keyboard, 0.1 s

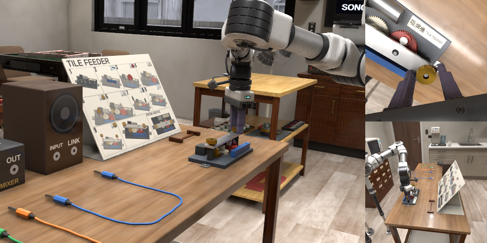R 181 303 1292, 0 100 0, -31 0 95, 38. Base. Camera 373, 1 22 98, 100 -5 0

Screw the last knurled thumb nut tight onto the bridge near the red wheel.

-
